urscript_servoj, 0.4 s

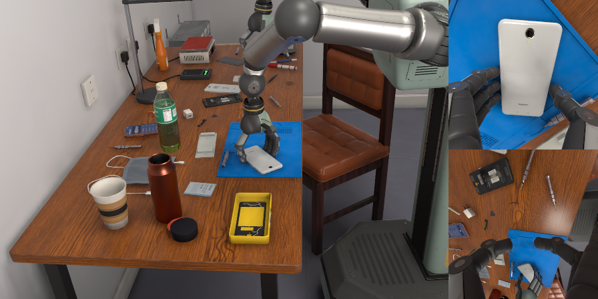R joints 136 56 -122 125 -78 15 -25, 470 -290 213, 17 0 -99, -99 0 -17, 29, tips 0 -24 129, 23 102 130, 0 22 131, -23 102 129. L joints 108 14 -127 101 -54 12 23, 501 65 21, -2 -2 -100, 88 47 -2, 75, tips 0 50 145, 23 -44 147, 0 -43 147, -23 -43 147. Torso joints 630. Base. Camera 542 1340 770, 4 -87 -49, -100 0 -8
servoj([2.3659, 0.9810, -2.1297, 2.1823, -1.3589, 0.2550, -0.4380]) # right
rq_move(197) # right
set_thumb([0.000, -0.024, 0.129]) # right
set_index([0.023, 0.102, 0.130]) # right
set_middle([0.000, 0.022, 0.131]) # right
set_ring([-0.023, 0.102, 0.129]) # right
servoj([1.8878, 0.2368, -2.2215, 1.7583, -0.9376, 0.2176, 0.4053]) # left
rq_move(103) # left
set_thumb([0.000, 0.050, 0.145]) # left
set_index([0.023, -0.044, 0.147]) # left
set_middle([0.000, -0.043, 0.147]) # left
set_ring([-0.023, -0.043, 0.147]) # left
set_torso([0.630])
set_base([0.000, 0.000, 0.0000])

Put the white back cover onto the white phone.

set_index([0.023, 0.103, 0.129]) # right
set_ring([-0.023, 0.102, 0.130]) # right
rq_move(81) # left
set_thumb([0.000, 0.053, 0.145]) # left
set_index([0.023, -0.051, 0.147]) # left
set_middle([0.000, -0.051, 0.147]) # left
set_ring([-0.023, -0.051, 0.147]) # left
set_base([0.000, 0.000, 0.0001])
